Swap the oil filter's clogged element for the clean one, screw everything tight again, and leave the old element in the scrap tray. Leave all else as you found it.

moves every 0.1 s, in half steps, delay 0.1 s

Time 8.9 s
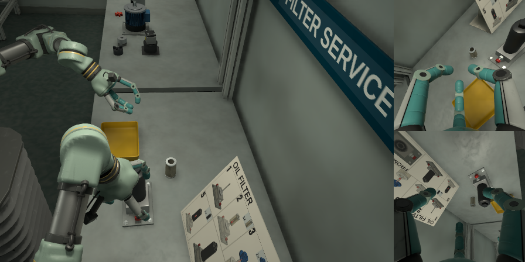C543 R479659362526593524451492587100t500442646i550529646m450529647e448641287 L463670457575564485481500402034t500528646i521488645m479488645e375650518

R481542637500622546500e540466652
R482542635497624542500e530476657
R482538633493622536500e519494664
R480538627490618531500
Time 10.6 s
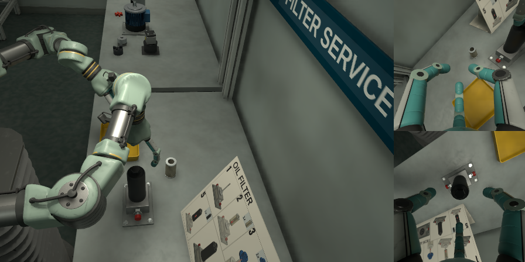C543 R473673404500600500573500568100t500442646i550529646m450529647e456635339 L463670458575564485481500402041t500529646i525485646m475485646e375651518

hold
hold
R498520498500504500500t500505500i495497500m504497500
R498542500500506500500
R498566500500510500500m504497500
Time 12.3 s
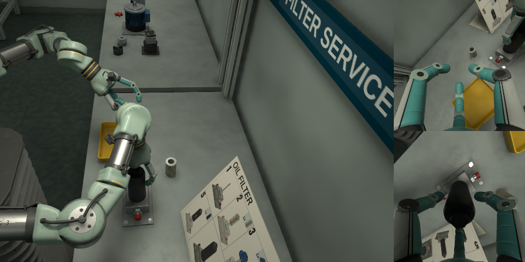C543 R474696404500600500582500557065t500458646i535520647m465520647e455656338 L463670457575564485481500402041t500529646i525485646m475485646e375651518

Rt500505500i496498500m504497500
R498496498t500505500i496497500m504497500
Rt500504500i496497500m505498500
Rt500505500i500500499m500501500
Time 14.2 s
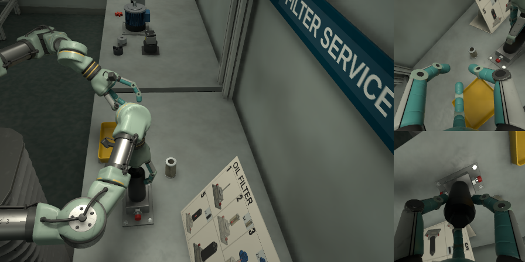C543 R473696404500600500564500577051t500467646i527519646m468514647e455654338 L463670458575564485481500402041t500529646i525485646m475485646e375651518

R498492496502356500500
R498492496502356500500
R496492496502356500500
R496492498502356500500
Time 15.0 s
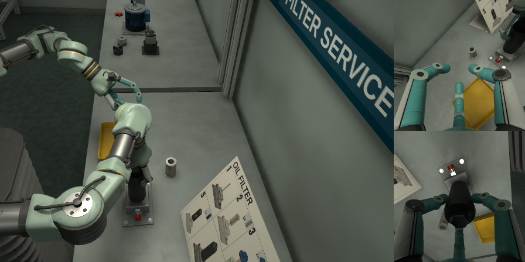C543 R474696404500600500421500562051t500467646i529517646m470517646e456642335 L463670457575564485481500402041t500529646i525485646m475485646e375651518

R496492496502358500500
R494492496502356500500
R496492496502356500500
R496492496500356502500e498478506
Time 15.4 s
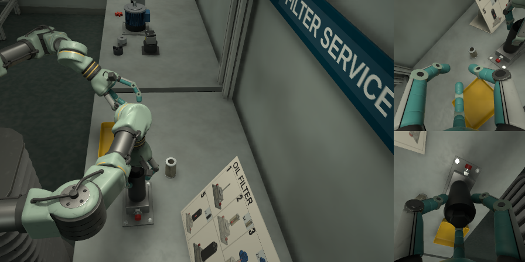C543 R474696404500600500401500486051t500467646i529517646m470516646e456637335 L463670458575564485481500402041t500529646i525485646m475485646e375651518

R496492496500358502500
R496492494500358500500
R496492494502358500500
R496492494502356500500i474485488m530487486
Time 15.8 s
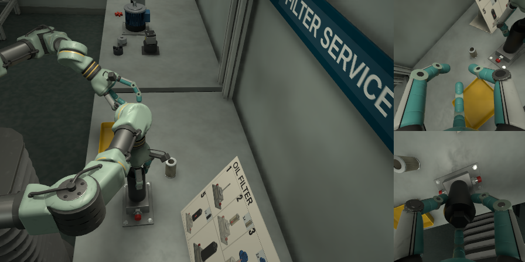C543 R474696404500600500441500419051t500467646i529516646m470516646e456633335 L463670458575564485481500402041t500529646i525485646m475485646e375651518

R496492494500356502500
R496492494500358500500
R498492496500358500500
R498492496500358500500i472486488m528488487
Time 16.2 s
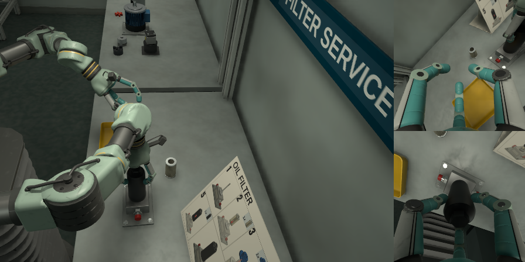C543 R473696404500600500517500401051t500467646i530516646m471516646e456629335 L463670458575564485481500402041t500529646i525485646m475485646e375651518

R498492496500356500500
R498492496500356500500
R498492496500356500500
R498492496500358500500e497492508
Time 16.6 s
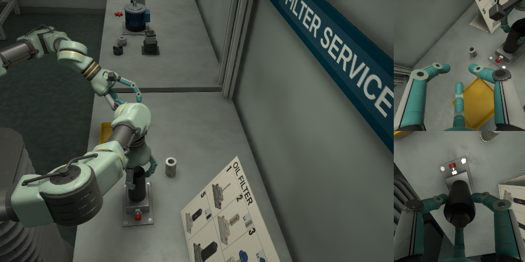C543 R473696404500600500583500444051t500467646i530516646m471517646e455625336 L463670457575564485481500402041t500529646i525485646m475485646e375651518

R498492496500358502500
R498492496500358502500
R498492496500356500500
R498492496502364500500i471486487m528486487
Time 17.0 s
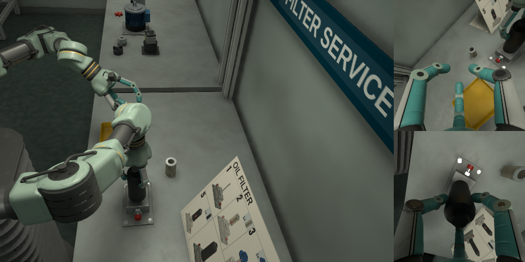C543 R473696404500600500598500520051t500467646i530517647m471517646e455624336 L463670457575564485481500402041t500529646i525485646m475485646e375651518

R498492496500400500500
R498494496500444500500
hold
hold
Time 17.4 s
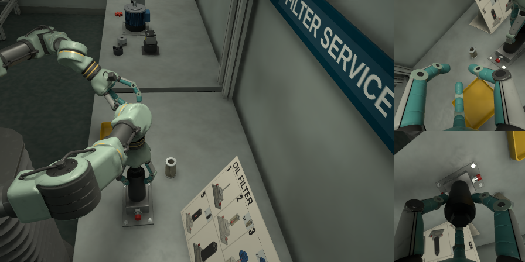C543 R473695404500600500574500567051t500468646i530517647m471517647e454622337 L463670457575564485481500402041t500529646i525485646m475485646e375651518

hold
hold
R498494498500502500500t500510497i485493495m515492495
R498494498500508500500t500501500i499500500m501500500
R498494498500528500500t500499500i501501500m499501500
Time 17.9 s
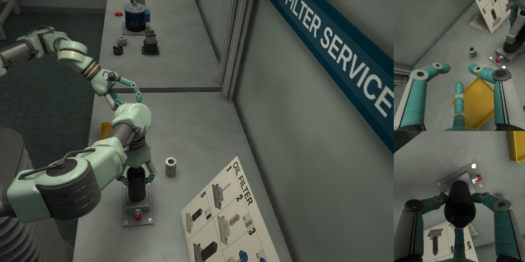C543 R473695404500600500574500567052t500467646i530517647m471517647e454622337 L463670457575564485481500402041t500529646i525485646m475485646e375651518

R498494498500552500500t500498500i502501500m498501500
R498496498500586500500t500497500i502502500m497501500
R498498498498614500500t500494500i503503500m495502500
R498498498498634500500t500494500
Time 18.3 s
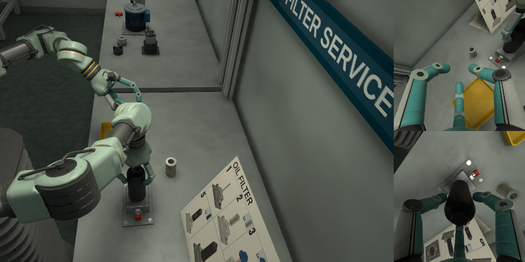C543 R473695404500600500591500541058t500464646i533519647m468519647e454622337 L463670457575564485481500402041t500529646i525485646m475485646e375651518

R496498498498642500500t500496500
R496498498500646500500t500499500e504522498
R498498498500648498500
R498498498500648498500
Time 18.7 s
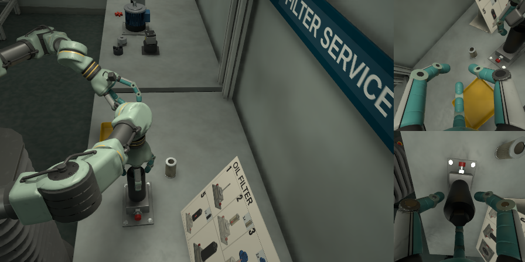C543 R473695404500600500593500464065t500459646i535521647m465520647e455624337 L463670457575564485481500402041t500529646i525485646m475485646e375651518

R498498498498648500500
R498498498500648500500
R498498498500648500500e504526500
R498498498500648498500
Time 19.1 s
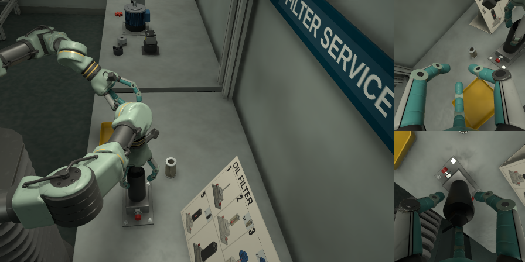C543 R474695404500600500536500407065t500459646i535521647m465520647e455627336 L463670457575564485481500402041t500529646i525485646m475485646e375651518

R498498496498646500500
R498496496498646500500
R498498496498646500500
R498498498498648500500
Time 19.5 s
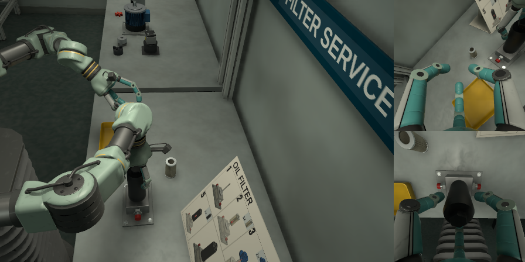C543 R474695404500600500456500410066t500459646i535521647m465520647e456630335 L463670457575564485481500402041t500529646i525485646m475485646e375651518

R498498498498648498500e502532502
R498498498500648498500
R496498498500648498500
R498496496500648500500
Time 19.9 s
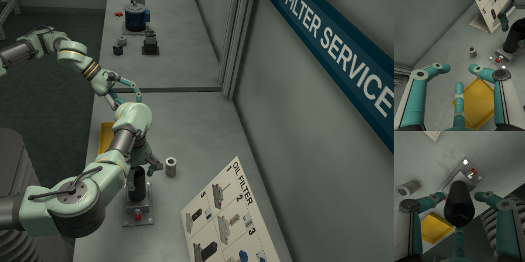C543 R474695404500600500404500472066t500459646i535521647m465520647e456634335 L463670457575564485481500402041t500529646i525485646m475485646e375651518

R496498496498646500500
R498498496498646500500
R496498498498646500500
R498496498500648500500e499540510
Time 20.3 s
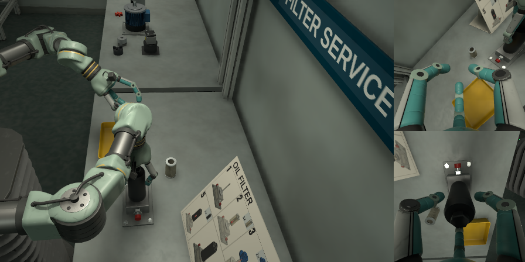C543 R474695403500600500414500551066t500459646i535521647m465520647e456639335 L463670457575564485481500402041t500529646i525485646m475485646e375651518

R496498498500648500500
R498498498500648500500
R496498498498648500500
R498498500498646500500
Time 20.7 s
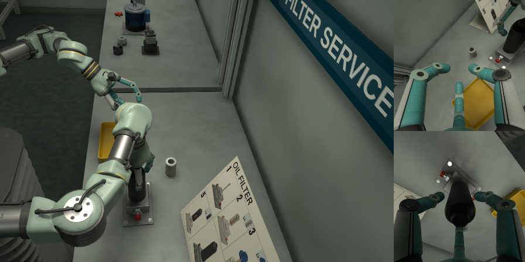C543 R474695403500600500480500598066t500459646i535521647m465520647e456645335 L463670457575564485481500402041t500529646i525485646m475485646e375651518

R498498500498644498500
R498498498498630498500
R498498498498616498500
R498498498500600500500e493540515
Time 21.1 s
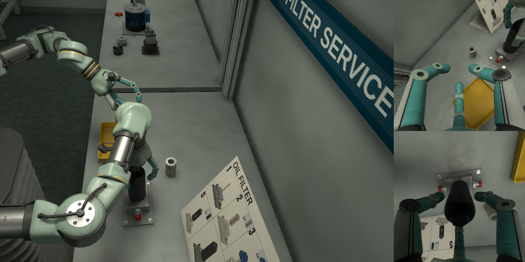C543 R474695404500600500555500584066t500459646i535521647m465520647e456650337 L463670457575564485481500402041t500529646i525485646m475485646e375651518

R498498498500570500500
hold
hold
R498496498500504500500
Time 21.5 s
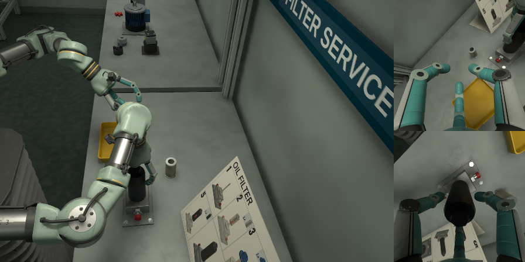C543 R474695404500600500582500557066t500459646i535521647m465520647e455655338 L463670457575564485481500402041t500529646i525485646m475485646e375651518

hold
hold
Rt500505500i495497500m505497500
hold
Rt500505500m505497500
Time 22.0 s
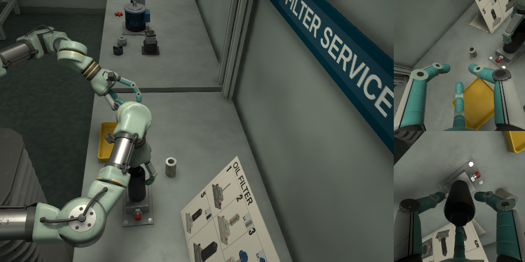C543 R474695404500600500583500556064t500460646i535520647m466520647e455655338 L463670457575564485481500402041t500529646i525485646m475485646e375651518

Rt500505500i495497500m505497500
Rt500505500i499499500m505497500
Rt500503499i495497498m505497498
Rt500511496i484491494m515491494
Rt500519493i474485488m525486488
R496498498500480500500t500522492i472483487m528484487
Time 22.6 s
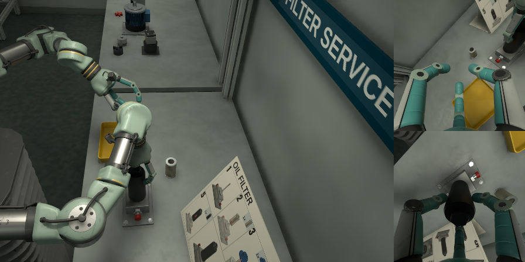C543 R474695404500600500582500557053t500466646i531518647m471517647e455655338 L463670457575564485481500402041t500529646i525485646m475485646e375651518

R496496498502438500500m527485487
R496496496502396500500
R496496498502370500500
R498496498502360500500
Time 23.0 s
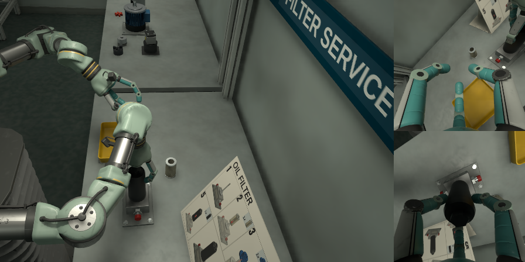C543 R474695404500600500565500576051t500467646i529518646m471516646e455653338 L463670457575564485481500402041t500529646i525485646m475485646e375651518

R496496498502358500500
R496496496502358500500
R496496496502358500500
R496496496502356500500
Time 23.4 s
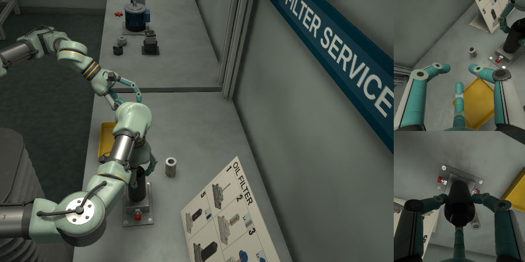C543 R474695404500600500492500600051t500467646i529518646m471516646e456647336 L463670457575564485481500402041t500529646i525485646m475485646e375651518

R496496496502356500500
R496496496502356502500
R496496496500356502500
R496496496500356502500i475482487
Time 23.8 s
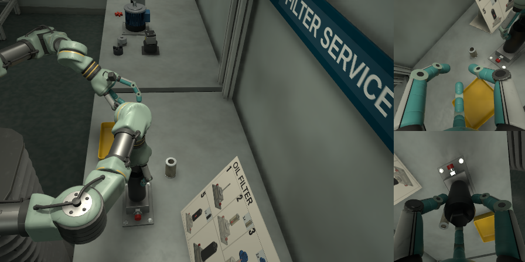C543 R474695404500600500422500563051t500467646i529518646m471516646e456641335 L463670458575564485481500402041t500529646i525485646m475485646e375651518

R496496496502356500500m528486486
R496496496502358500500
R498496496502358500500e500482506
R498496496500356502500
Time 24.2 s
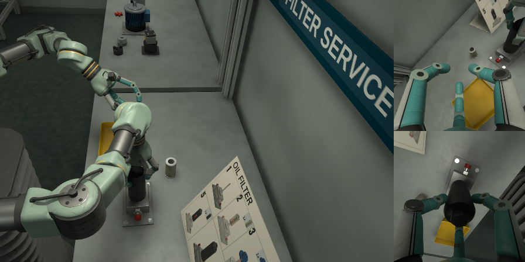C543 R473695404500600500401500487051t500467646i529518646m471516646e456636335 L463670457575564485481500402041t500529646i525485646m475485646e375651518

R498496496500356502500
R498496496500356502500
R498496494502356500500
R498496496502356500500
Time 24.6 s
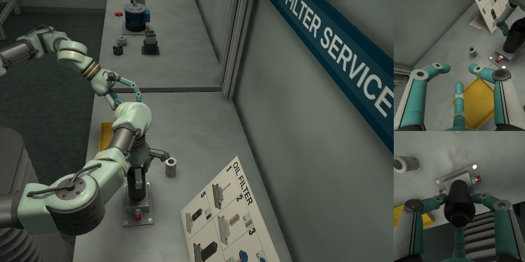C543 R473695404500600500440500420051t500467646i529518646m472516646e456632335 L463670457575564485481500402041t500529646i525485646m475485646e375651518

R498496496502356500500
R498496496500356500500i474482488m528487487
R498496496500356500500
R498496496500356500500
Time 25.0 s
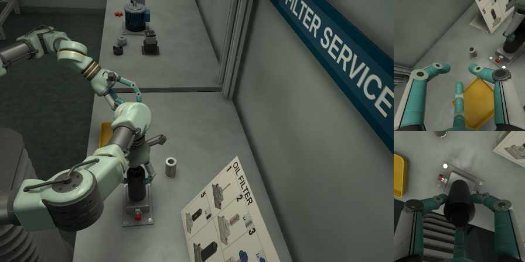C543 R473695404500600501517501401051t500467646i529517646m472516646e455628335 L463670457575564485481500402041t500529646i525485646m475485646e375651518

R500496496500356500500
R500496498500356500500e497492510
R500496498500356500500
R498496498500356500500
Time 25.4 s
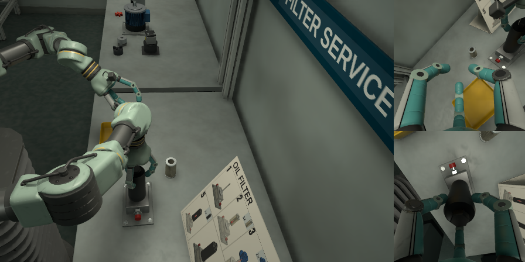C543 R473695404500600500583500444051t500467646i530517646m472517646e455625336 L463670457575564485481500402041t500529646i525485646m475485646e375651518

R498496498500356500500
R498496498500356500500
R498496498500356500500i473483487m526485487
R498496498500378500500
